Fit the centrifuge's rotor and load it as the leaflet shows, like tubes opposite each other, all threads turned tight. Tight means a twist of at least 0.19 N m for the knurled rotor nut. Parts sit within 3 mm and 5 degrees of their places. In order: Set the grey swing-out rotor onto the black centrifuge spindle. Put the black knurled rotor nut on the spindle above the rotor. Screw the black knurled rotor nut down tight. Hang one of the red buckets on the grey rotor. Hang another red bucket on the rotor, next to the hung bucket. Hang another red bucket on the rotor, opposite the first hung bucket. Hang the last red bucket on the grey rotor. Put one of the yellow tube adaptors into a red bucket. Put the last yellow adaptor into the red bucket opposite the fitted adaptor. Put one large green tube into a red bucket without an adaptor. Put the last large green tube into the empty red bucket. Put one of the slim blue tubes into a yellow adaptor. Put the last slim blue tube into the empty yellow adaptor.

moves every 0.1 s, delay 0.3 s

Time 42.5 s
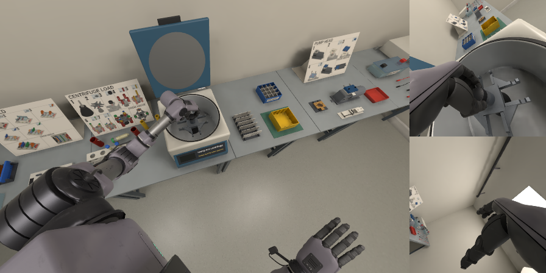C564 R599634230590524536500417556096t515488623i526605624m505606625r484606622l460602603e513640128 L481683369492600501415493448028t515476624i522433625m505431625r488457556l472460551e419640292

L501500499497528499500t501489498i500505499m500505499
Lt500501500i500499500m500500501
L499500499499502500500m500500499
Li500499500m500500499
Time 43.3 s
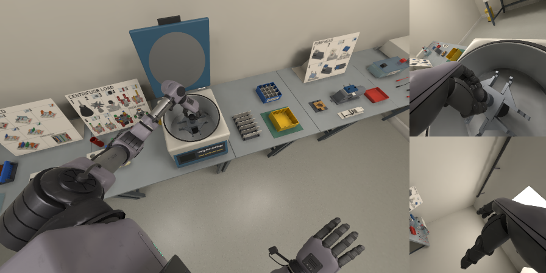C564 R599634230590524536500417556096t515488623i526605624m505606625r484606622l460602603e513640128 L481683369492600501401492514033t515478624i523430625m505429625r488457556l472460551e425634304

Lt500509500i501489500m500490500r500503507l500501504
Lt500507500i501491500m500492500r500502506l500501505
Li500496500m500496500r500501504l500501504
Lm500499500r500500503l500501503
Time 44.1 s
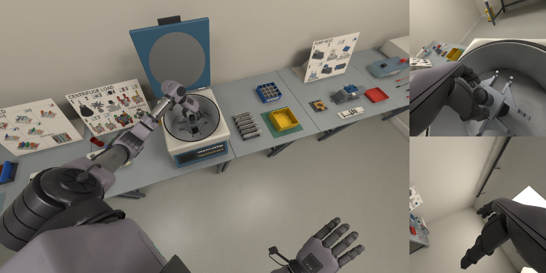C564 R599634230590524536500417556096t515488623i526605624m505606625r484606622l460602603e513640128 L481683370492600501401492514060t515491624i524415625m505415625r489460566l473462559e426634304

L531505512501491500500
L526502505501491500500
L520502494500491500500t503492501
L515502486500490500500t505491501
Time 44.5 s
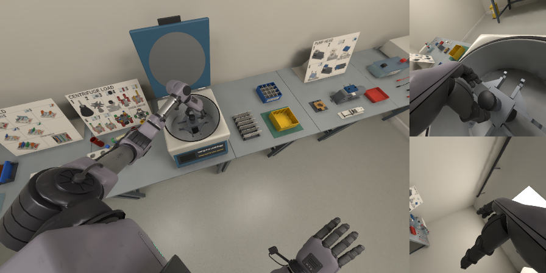C564 R599634230590524536500417556096t515488623i526605624m505606625r484606622l460602603e513640128 L489685374492600500400492505067t513497624i524415625m505415625r489460566l473462559e436634305

L505503480500490500500t509491501
L493504479499490500500t511497501
L482503486499490500500
L477501497500490500500t505507500
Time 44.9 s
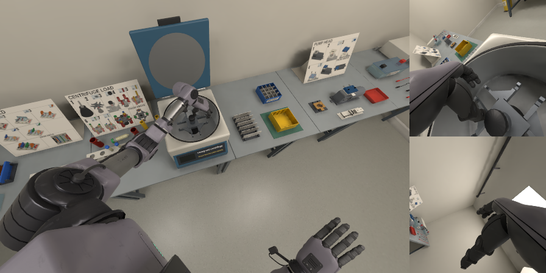C564 R600634230590524536500417556096t515488623i526605624m505606625r484606622l460602603e513640128 L496685371492600500401492492054t511485624i524415625m505415625r489460566l473462559e439638300

L477501508500490500500t501509500
L481501517500491500500t497510500
L489499523500491500500t496510500
L498499526501491500500t493505500
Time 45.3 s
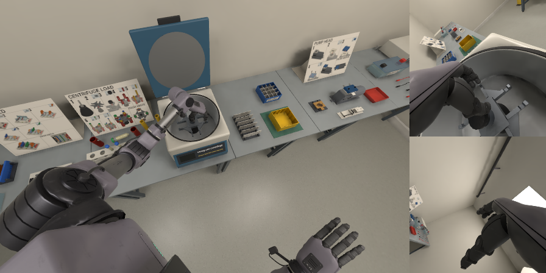C564 R599634230590524536500417556096t515488623i526605624m505606625r484606622l460602603e513639128 L489686368492600498403492478054t524485624i524415625m505415625r489460566l473462559e429639297

L510498523501491500500t492499500
L518499515501491500500t493493500
L522499504501491499500t493488500
L522500493500491499500t499487500
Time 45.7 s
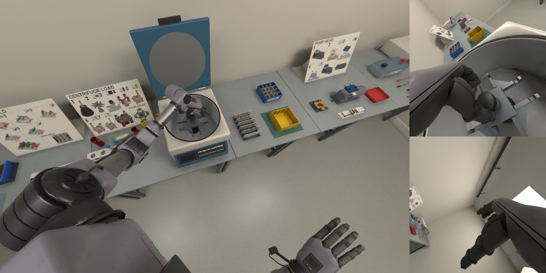C565 R599635230590524535501417556096t515488623i526605624m505606625r484606622l460602603e513640128 L488686378492600497407491465071t519502624i524415625m505415625r489460566l473462559e433638301

L513501484500490500500t504489500
L502502479500490501500t507494501
L489503481500490501500t507501501
L480503487499490500500t507507501
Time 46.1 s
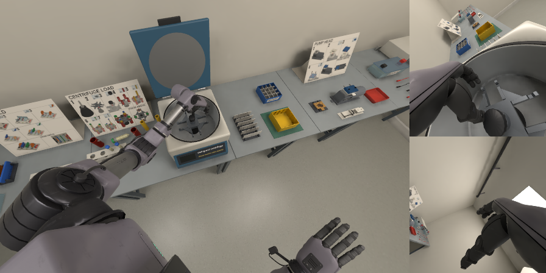C564 R600634230590524536500417556096t515488623i526605624m505606625r484606622l460602603e513640128 L494685377493600496412492453055t507486623i524415625m505415625r489460566l473462559e438639297

L474503497499490500500t504512501
L473503507500490501500t500516501
L478501517501491501500t494517501
L485500525501492500500t489513500
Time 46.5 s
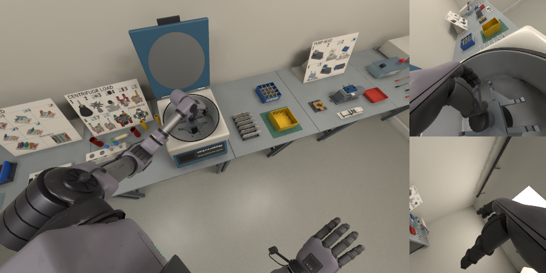C564 R600634230590524536500417556096t515488623i526605624m505606625r484606622l460602603e513640128 L489685371494600494420492441048t522479624i524415625m505415625r489460566l473462559e431642292

L498500526501492500500t488502500
L510500521501491500500t492495500
L518500510500491500500t496492500
L520499501500491499500t501490500
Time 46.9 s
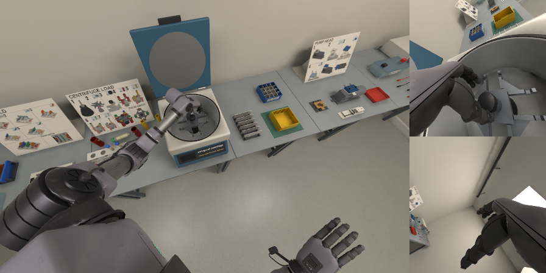C565 R599635230590524535501417556096t515488623i526605624m505606625r484606622l460602603e513640128 L485687380494600494428491431071t515501624i524415625m505415625r489460566l473462559e432641296

L517500491500490499500t506490501
L510501482500490500500t509494501
L499503477500490500500t509501501
L487504479500490501500t509507501
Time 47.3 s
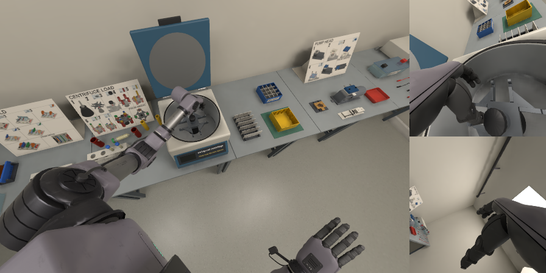C564 R599634230590524536500417555096t515488623i526605624m505606625r484606622l460602603e513640128 L490685382495600494437492422057t505487623i524415625m505415625r489460566l473462559e439641295

L478504488499490501500t505512501
L473504497499490501500t500515501
L474502509500491501500t496514500
L477501517501491501500t493509500
